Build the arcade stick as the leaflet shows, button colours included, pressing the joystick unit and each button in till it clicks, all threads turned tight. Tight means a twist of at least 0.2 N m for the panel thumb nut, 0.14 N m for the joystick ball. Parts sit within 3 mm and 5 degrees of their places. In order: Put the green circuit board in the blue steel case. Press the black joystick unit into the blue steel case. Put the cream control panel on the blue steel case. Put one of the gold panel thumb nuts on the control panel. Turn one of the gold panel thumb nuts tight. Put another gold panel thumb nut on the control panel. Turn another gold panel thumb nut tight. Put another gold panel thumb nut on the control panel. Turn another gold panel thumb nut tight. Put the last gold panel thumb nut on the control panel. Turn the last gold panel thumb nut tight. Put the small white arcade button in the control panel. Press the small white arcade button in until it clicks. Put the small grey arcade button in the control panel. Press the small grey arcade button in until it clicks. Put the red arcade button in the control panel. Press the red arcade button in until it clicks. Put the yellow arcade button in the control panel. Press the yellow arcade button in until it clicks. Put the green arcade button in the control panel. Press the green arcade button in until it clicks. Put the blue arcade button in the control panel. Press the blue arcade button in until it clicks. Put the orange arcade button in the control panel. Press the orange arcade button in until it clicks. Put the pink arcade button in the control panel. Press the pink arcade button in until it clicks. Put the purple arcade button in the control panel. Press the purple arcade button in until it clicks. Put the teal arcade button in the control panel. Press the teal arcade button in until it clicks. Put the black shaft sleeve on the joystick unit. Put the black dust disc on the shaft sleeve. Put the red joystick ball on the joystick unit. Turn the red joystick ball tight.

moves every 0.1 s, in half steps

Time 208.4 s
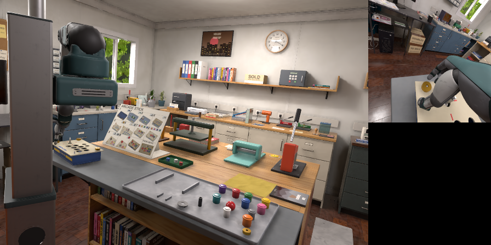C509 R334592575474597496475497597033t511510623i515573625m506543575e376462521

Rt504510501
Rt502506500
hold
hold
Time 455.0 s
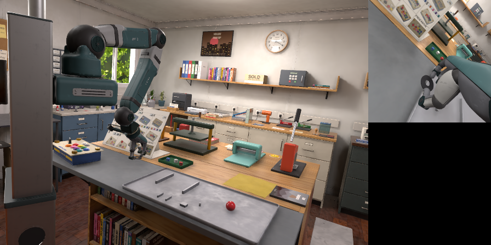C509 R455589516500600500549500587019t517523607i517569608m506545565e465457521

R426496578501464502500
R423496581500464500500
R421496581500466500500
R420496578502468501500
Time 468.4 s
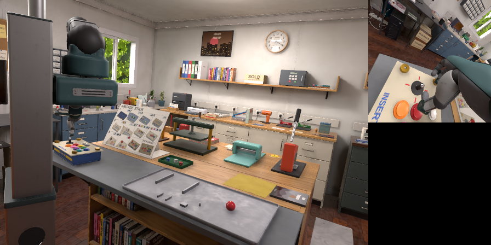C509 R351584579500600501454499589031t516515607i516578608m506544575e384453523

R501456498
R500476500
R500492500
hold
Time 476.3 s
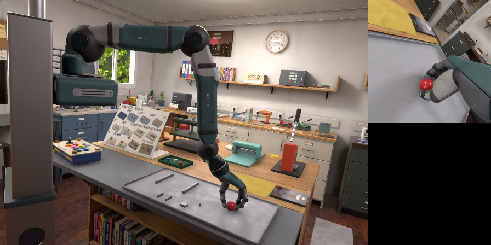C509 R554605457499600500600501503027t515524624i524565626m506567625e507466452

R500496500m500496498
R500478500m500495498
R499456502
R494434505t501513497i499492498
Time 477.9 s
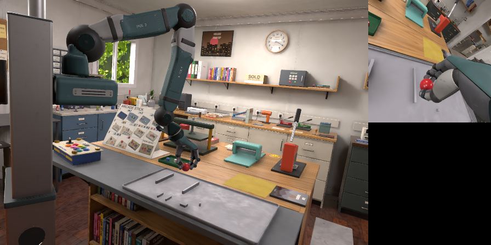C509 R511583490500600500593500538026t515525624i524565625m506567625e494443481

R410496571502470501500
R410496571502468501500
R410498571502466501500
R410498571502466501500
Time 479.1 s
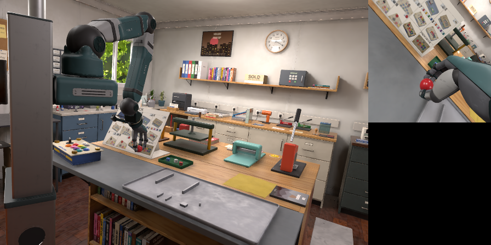C509 R452581534500600500537500593026t515525624i524565625m506567625e451442523

R403496565500466500500
R402496562500468500500
R401496560501470502500
R399496557502470501500
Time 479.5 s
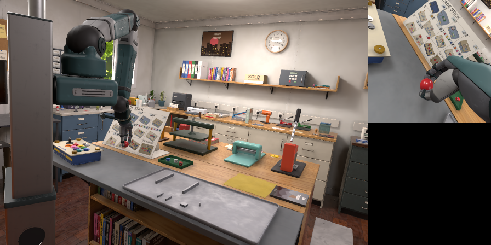C509 R434580545500600500516500599026t515525624i524565625m506567625e433440527

R396496554500470500500
R397496551499472502500
R396494548501474502500
R394494546501474502500
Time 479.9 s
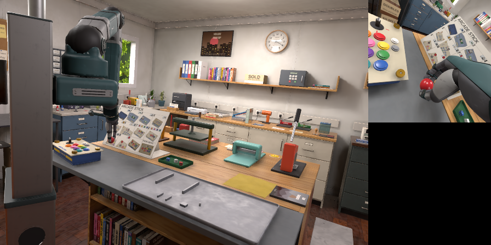C509 R410579558500600500492500600026t515525624i524565625m506567625e416439527

R393494543500476500500
R392494539500476500500
R392494534502478501500
R392496532501478502500
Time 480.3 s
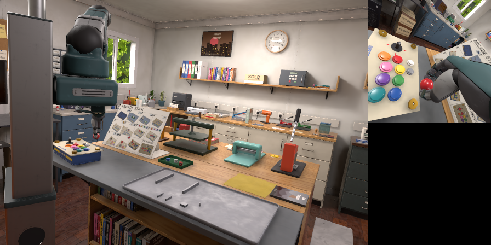C509 R391578565500600500476500597026t515525624i524565625m506567625e403439525

R392496532499480502500
R392496532499482502500
R395496531500482500500
R402496529502484501500
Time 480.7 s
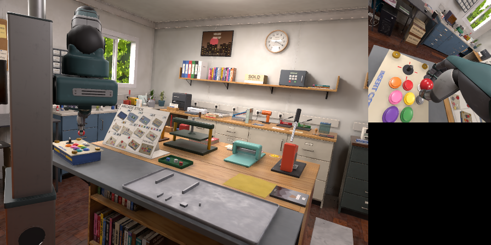C509 R365578574500600500461500592026t515525624i524565625m506567625e391442522

R413500526502486501500
R434508518500490500500
R455514512500494500500
R478512504
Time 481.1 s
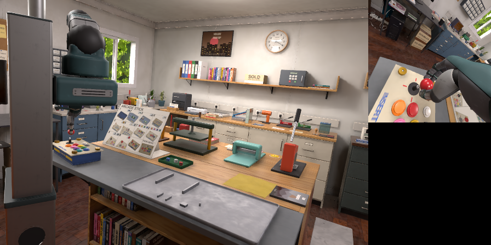C509 R352579578501600500454501589026t515525624i524565625m506567625e385447521

R492504500
R498500499501500502500
hold
hold
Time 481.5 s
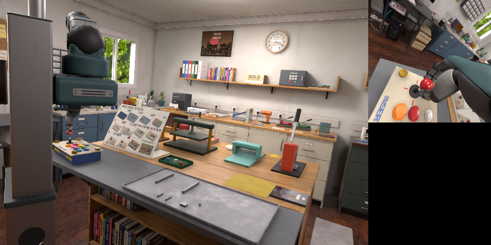C509 R350580578500600500453500589026t515525624i524565625m506567625e384448521

R502504499500500500500
R503510497
R501512496
R501512498
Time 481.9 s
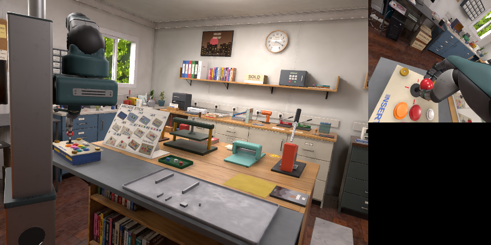C509 R350582578500600500454500589026t515525624i524565625m506567625e384449522

R501510498
R501510498
R500506500
hold
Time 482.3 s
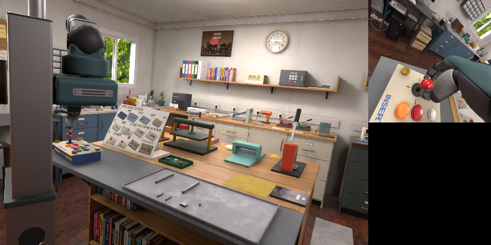C509 R350583578500600500453500589026t515525624i524565625m506567624e384451522

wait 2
Rt502512497i499492498m500495498
Rt501504499i500497499m500498499
Rt500499500i500501500m500501500
Rt500497500i500503500m500503500
Rt500495500i500505500m500505500
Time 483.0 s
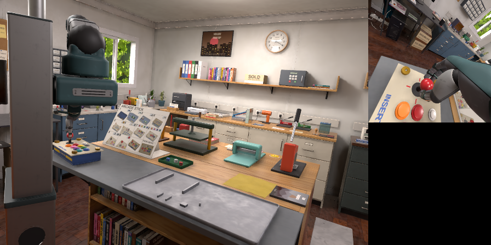C509 R350584578500600500454500589030t515524624i524567625m506569625e384451522

Rt500491500i500512500m500510500
Rt500494500i500510500m500507500
Ri500506500
hold
Rt501500500
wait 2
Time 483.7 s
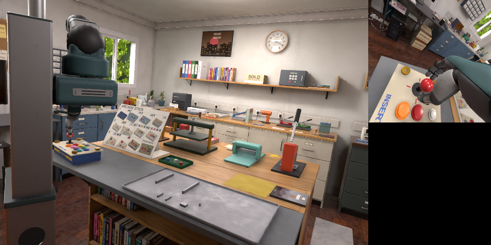C509 R350584578500600500453500589046t515516624i524578625m506577625e384451522

R500498500499496496500
R496500505489480480500
R493502508478460462500
R490502505473442452500
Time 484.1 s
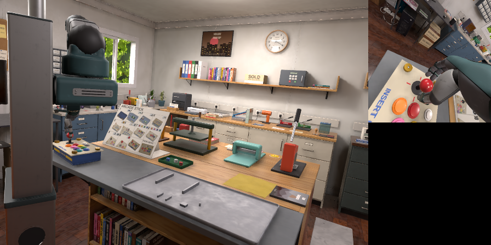C509 R350584578510599495445509583046t515516624i524578625m506578625e383452522

R489502501471428452500
R492502498470418455500
R493502496470408460500
R494502492472402469500
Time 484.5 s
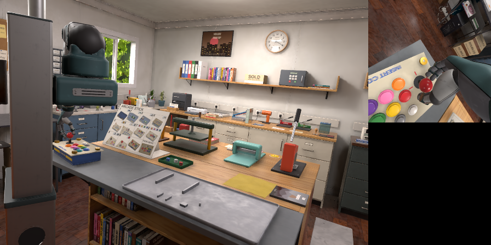C509 R349584578551586495419551529046t515517624i524578625m506578625e379462522

R499502489478396477500
R502500488487394488500
R503498489495394494500
R508500488500396500500
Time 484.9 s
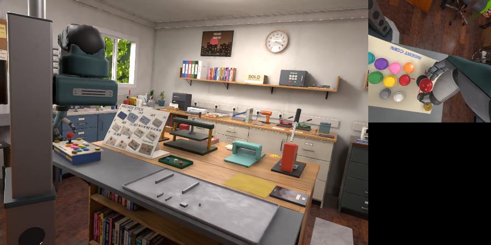C509 R349584578555580525427560468046t515517624i524578625m506578625e376466521

R509500490500400500500
R511500493500404500500
R510500495500410500500
R509498497500416500500
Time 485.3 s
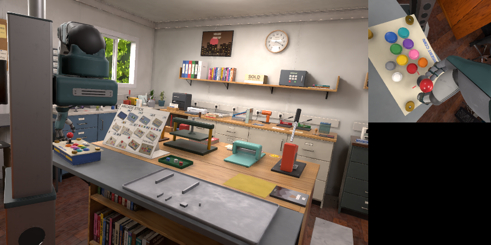C509 R350584577519580557474560425046t515517624i524578625m506578625e376459520

R509498498500426500500t500503500i500496500m501497500
R508498500500436500500t500504500i499497500m501499500
R508500500500448500500t500502500m500497500
R504500499500470500500t500505500i499498500
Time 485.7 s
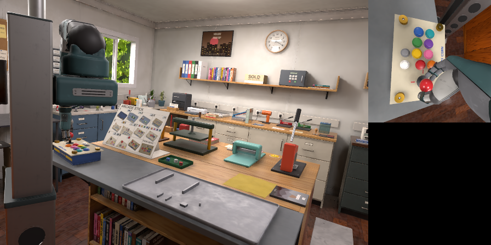C509 R351584577493580560509561421041t515519624i524575625m507576625e378456521

Rt500499500i500499500m500501500
R500500500t500505500i500496500m500498500
R500500500500500500500t500498500i501500500m500500501
hold
Rt500504500i500495500m500496500
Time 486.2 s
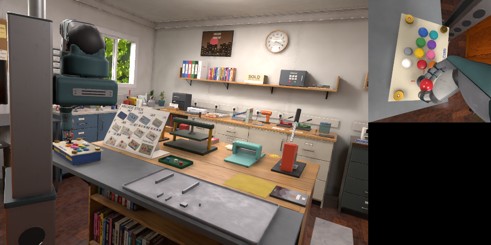C509 R351584577487580559516561422037t515521624i524573625m506574625e378456521

R500500500500502500500t500504500m500495500
R500500500500504500500t500505500m500494500
Rt500499500i500494500m500495500
R501500498500502500500i500499500m500495500
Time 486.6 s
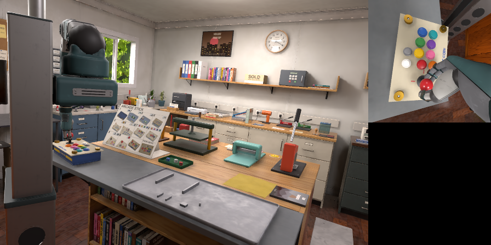C509 R351584577488580559515561422031t515523624i524568626m506569626e378456521

R500500500500502500500t500501500i500499500m500499500
R500498500500506500500t501508499i500498499m500498499
R498498499500524500500t501513497i499495498m500497498
R494500500500544500500t501511498m500496498
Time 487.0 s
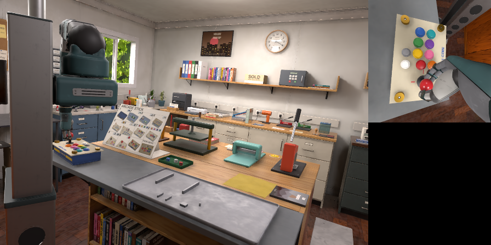C509 R351584577493580560508561421029t515523624i524567625m506568625e378456520

R492500500500570500500i499494499m500495498
R489500501500590500500
R488500505500602500500
R488500507500604500500t502511498m500494499
